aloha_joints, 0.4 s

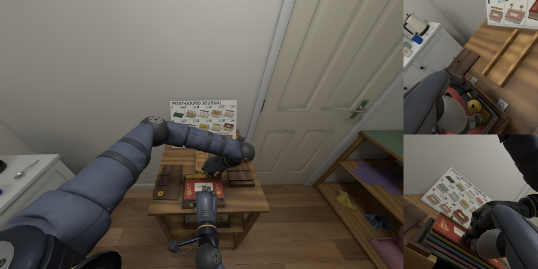R joints -12 0 -54 111 -68 -36 56, 398 121 77, 68 25 -69, 65 24 73, 0, tips 12 48 121, 22 50 125, 3 52 126, -13 51 122, -27 52 109. L joints 86 11 -106 85 77 -108 164, 507 95 88, 0 0 -100, -2 -100 0, 29, tips 15 -25 124, 24 -68 125, 6 -69 125, -10 -40 66, -22 -39 59. Torso joints 757. Base. Camera 130 28 630, 74 25 -63, 32 -95 0
[1.496, 0.196, -1.858, 1.487, 1.348, -1.890, 2.861, 0.30, 0.015, -0.025, 0.124, 0.024, -0.068, 0.125, 0.006, -0.069, 0.125, -0.010, -0.040, 0.066, -0.022, -0.039, 0.059, -0.207, -0.004, -0.940, 1.931, -1.191, -0.634, 0.984, 0.00, 0.012, 0.048, 0.121, 0.022, 0.050, 0.125, 0.003, 0.052, 0.126, -0.013, 0.051, 0.122, -0.027, 0.052, 0.109, 0.757, 0.000, 0.000, 0.000]

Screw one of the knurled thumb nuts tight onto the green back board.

[1.499, 0.197, -1.862, 1.495, 1.341, -1.886, 2.848, 0.20, 0.015, -0.030, 0.124, 0.024, -0.063, 0.125, 0.006, -0.065, 0.125, -0.010, -0.040, 0.066, -0.022, -0.039, 0.059, -0.206, -0.004, -0.938, 1.926, -1.187, -0.635, 0.983, 0.00, 0.016, 0.048, 0.122, 0.021, 0.046, 0.124, 0.004, 0.049, 0.124, -0.013, 0.051, 0.122, -0.028, 0.053, 0.109, 0.757, 0.000, 0.000, 0.000]
